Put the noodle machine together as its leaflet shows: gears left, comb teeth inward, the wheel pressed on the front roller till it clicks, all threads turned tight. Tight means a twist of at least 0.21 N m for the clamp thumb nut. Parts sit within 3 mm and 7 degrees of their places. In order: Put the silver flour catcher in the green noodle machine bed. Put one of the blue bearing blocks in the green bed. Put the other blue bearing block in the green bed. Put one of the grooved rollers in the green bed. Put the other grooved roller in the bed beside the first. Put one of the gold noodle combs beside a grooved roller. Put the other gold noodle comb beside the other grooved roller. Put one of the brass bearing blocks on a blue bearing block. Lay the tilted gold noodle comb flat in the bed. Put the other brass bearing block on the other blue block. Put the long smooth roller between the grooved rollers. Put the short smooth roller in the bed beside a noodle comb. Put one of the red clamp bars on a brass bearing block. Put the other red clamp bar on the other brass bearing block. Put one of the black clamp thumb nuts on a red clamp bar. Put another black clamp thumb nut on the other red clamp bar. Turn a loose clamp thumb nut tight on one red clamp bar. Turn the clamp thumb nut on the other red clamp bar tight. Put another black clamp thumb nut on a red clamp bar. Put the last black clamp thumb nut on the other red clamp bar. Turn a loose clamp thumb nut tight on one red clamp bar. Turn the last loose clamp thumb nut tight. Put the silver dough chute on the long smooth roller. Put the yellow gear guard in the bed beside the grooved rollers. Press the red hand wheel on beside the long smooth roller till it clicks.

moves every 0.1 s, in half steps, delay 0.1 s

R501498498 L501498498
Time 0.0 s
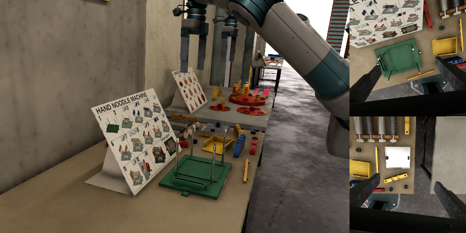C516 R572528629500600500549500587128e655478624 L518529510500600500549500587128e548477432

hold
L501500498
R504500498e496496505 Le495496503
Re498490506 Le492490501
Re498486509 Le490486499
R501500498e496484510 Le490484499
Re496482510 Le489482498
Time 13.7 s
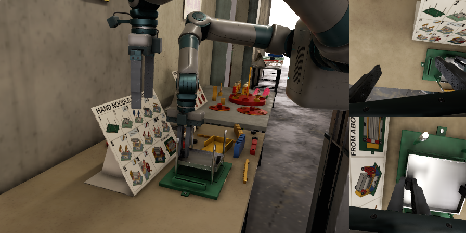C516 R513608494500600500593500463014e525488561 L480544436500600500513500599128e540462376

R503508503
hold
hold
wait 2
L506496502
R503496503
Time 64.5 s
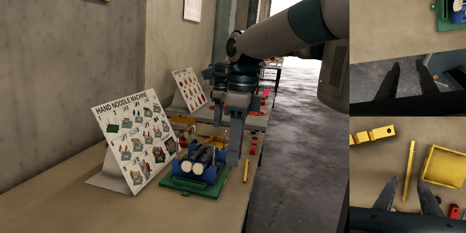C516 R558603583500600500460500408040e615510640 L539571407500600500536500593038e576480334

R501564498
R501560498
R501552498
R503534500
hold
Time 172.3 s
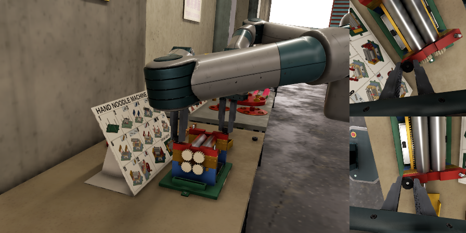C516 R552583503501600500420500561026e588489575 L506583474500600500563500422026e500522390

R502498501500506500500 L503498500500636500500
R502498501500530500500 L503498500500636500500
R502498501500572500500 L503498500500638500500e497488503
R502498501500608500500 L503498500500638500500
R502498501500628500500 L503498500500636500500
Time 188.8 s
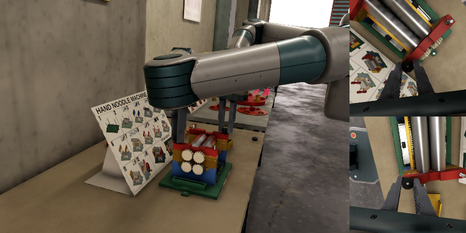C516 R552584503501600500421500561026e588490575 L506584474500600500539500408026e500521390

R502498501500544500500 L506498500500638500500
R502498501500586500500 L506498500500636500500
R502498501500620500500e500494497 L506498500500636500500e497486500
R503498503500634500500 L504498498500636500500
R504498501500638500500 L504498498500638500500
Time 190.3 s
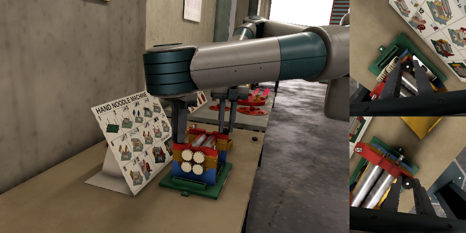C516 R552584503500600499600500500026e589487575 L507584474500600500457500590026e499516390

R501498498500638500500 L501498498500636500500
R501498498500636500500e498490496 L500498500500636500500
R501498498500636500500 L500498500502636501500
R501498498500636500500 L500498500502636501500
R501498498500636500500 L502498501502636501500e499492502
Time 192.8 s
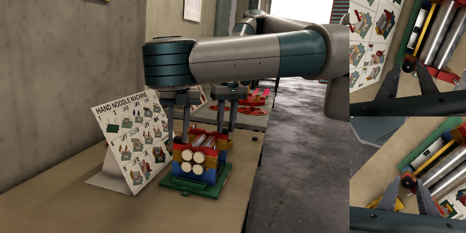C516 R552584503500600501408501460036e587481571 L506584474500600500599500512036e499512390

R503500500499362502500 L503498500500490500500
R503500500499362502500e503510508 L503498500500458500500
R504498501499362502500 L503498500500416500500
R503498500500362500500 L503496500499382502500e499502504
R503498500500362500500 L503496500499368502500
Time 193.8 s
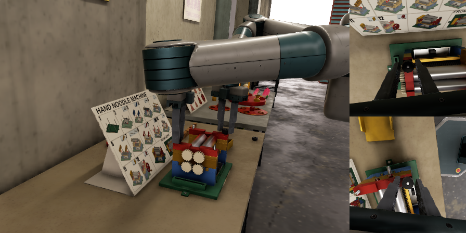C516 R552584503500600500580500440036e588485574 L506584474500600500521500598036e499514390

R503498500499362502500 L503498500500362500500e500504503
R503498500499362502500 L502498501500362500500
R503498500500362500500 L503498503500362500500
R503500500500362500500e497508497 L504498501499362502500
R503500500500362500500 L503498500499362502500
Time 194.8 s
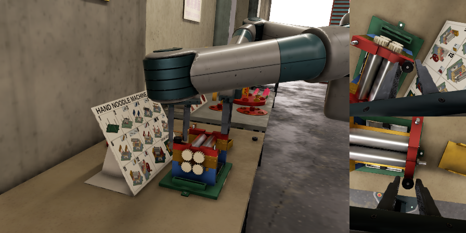C516 R552584503500600499535500594036e588488575 L506584474501600500405501469036e500518390

L504498501500362500500
L503498500500364500500
L503498500502396501500
L503498500499440502500
hold
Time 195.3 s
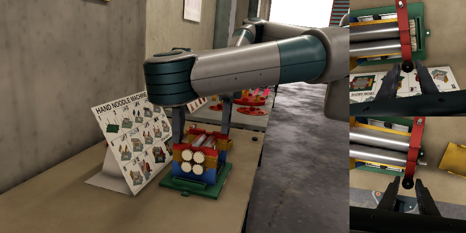C516 R552584503501600499534500594036e588488575 L506584474500600500474500403036e500520390

hold
L503498500500500500500
R503498503500500500464 L503498500500500500464
R503498500500502500500
R503498500500508500500
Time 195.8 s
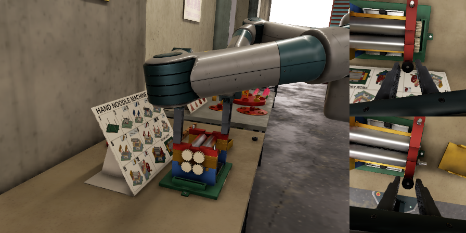C516 R552584503501600499534500594034e588488575 L506584474500600500484500401034e500520390

R503498500500540500500
R503498500500582500500e498494496
R503498500500616500500
R503498500500630500500
R503498500500634500500
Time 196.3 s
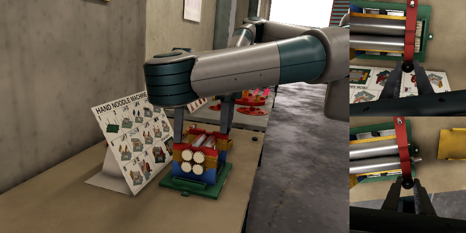C516 R552584503500600499568500573027e588487575 L507584474500600500484500401026e500520390

R503498500500634500500
R503498500500634500500e498494496 L503498500500504500500
R503498500500634500500 L503498500500510500500
R503498500500634500500 L503498500500540500500
R503498500500636500500e497494495 L503498500500582500500e497490500
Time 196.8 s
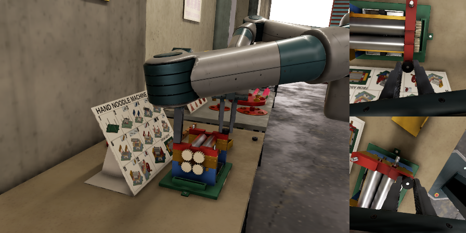C516 R552584503500600499598500481027e588486574 L507584474500600500482500402026e500520390

R503498500500636500500 L503498500500614500500
R503498500500636500500 L503498500500630500500
R503498500500634500500e498494496 L503498500500634500500
R503498500500634500500 L503498500500634500500
R503498500500634500500 L503498500500634500500
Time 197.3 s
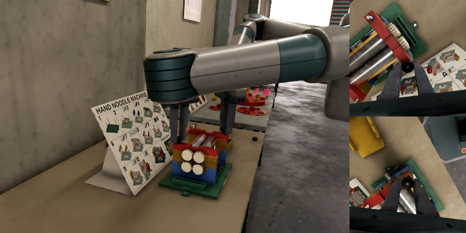C516 R552584503499600500536500407027e588485573 L506584474500600500418500443026e500518390

R501498498500636500500e497492495 L503498500500634500500e497490503
R501498498500624500500 L503498500500634500500
R503498500500606500500 L503498500500634500500
R503498500500572500500 L503498500500636500500
L503498500500634500500
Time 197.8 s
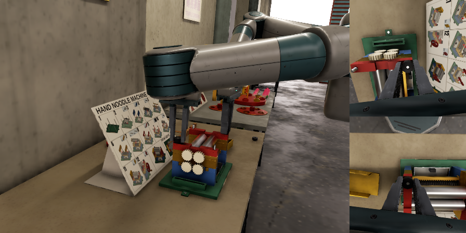C516 R552584503500600501445500416025e588483572 L506584474500600500408500540026e500516390

R503498500500516500500 L503498500500614500500e499492502
L503498500500584500500
L503498500500560500500
L503498500500548500500
L503498500500546500500
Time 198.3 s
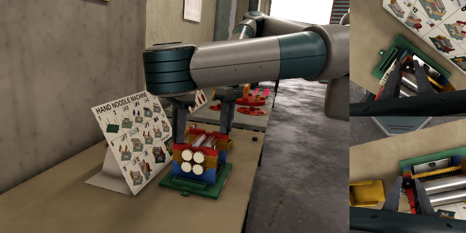C516 R552584503500600501432500426025e588483572 L506584474500600500463500593026e499515390

L503498500500546500500
L503498500500546500500
L503498500500546500500
L503498500500544500500
L503498500500544500500
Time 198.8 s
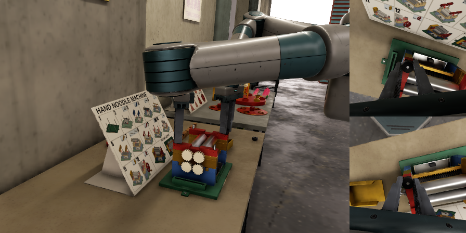C516 R552584503500600501432500427025e588483572 L506584474500600500497500600026e499515390

L503498500500544500500
L503498500500546500500
L503498500500556500500
L503498500500566500500e497490503
L503498500500558500500
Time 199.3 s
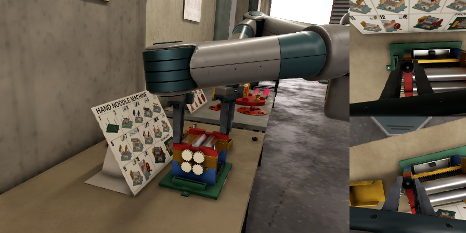C516 R552584503500600501432500427025e588483572 L506584474500600500530500595025e499515390

L503498500499536502500
hold
hold
hold
R503498500500512500500
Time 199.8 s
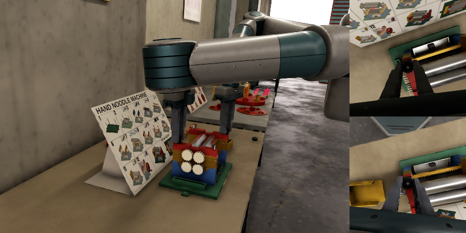C516 R552584503500600501432500427025e588483572 L506584474500600500553500585025e499513390

R503498500500520500500
R503498500500522500500
hold
hold
hold
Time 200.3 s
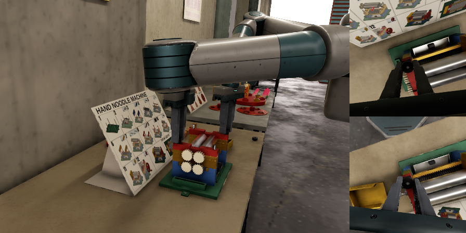C516 R552584503500600501426500433025e588483572 L506584474500600500553500585025e499513390

R503498500500504500515 L503498500500502500515
hold
hold
hold
hold
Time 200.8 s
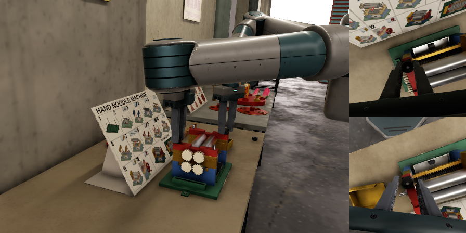C516 R552584503500600501425500434040e588483572 L506584474500600500553500585025e499513390

hold
R503494500 L503492500
R503474500 L503472500
R503450500e510464504 L503446500
R503428500 L503426500
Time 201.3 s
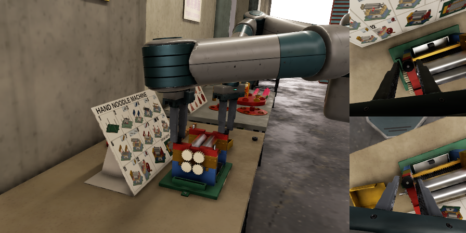C516 R552582503500600501424501435040e588482572 L506582474500600500554500584040e499513390

R503422500 L503422500
R503442500 L504444501
L503470500
hold
hold
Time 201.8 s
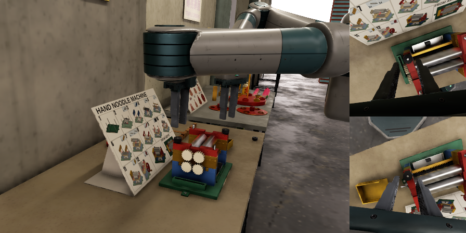C516 R552570503500600501424500435040e591473572 L507570474500600500554500584040e499507390

R503498500
L504498501 B500499500
B502494500
B505483500
B508470501
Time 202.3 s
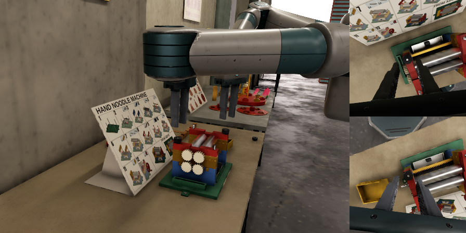C516 R553570504500600501424501435040e591473573 L507570475500600500554500584040e499507391

B511458501
B514449500
B516443500
B517439501
B517439501
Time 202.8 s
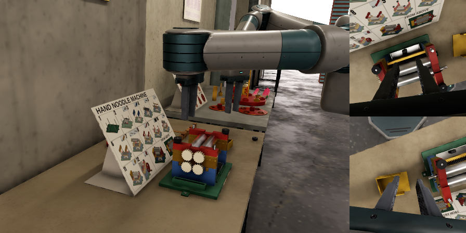C516 R562570530500600500424500434040e600473596 L517570501500600500554500584040e507507414

B517441501
B515446501
B513453501
B510462500
B507473500
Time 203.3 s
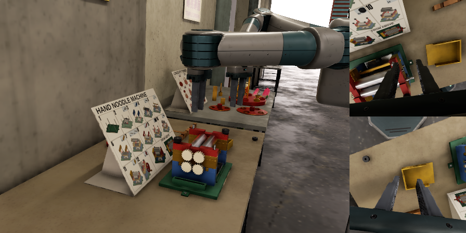C516 R573570557500600500425500434040e610473624 L527570528500600500553500585040e519507441

B504486500
hold
hold
hold
hold
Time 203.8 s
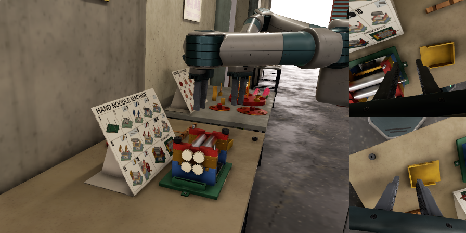C516 R574570561500600501425501434040e612473631 L529571532500600500553500585040e522507448

hold
hold
hold
hold
R505498504 L507500501500500500506
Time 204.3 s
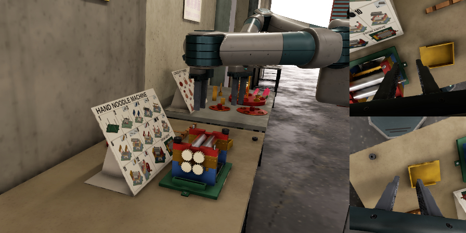C516 R575570562500600500425500434040e613473631 L529570533500600500553500585040e522507449

R518498528 L530508518
R534498558 L557520538500498500500
R552498593 L588532560500496500500
R565498617 L610542574500494500500
R573500629e605498601 L624548583500494500500
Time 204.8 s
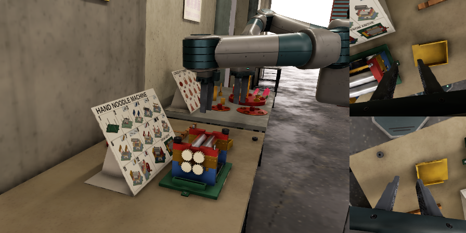C516 R580570572500600501425500434040e618473639 L539575539500600500552500585046e520509455

R575500633e618500602 L629550583500494500500
R576498632e625504594 L629550583500494500500
R576498632e633508588 L628550581502494501500
R575498633e638512579 L628550581503494500500
R575500633e643514570 L629548583501494498500
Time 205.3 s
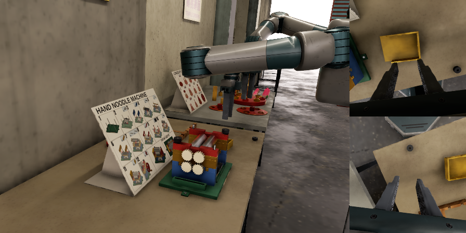C516 R596570602500600500425500434040e645473660 L566586558500600499548501588046e520519484

R575500633e648514561 L627548583501494498500
R573500629e643518549 L627550583
R565498614e625520536 L627550583502496501500
R552498590e598518524 L625550579501494498500
R532498554e558510513 L609542570
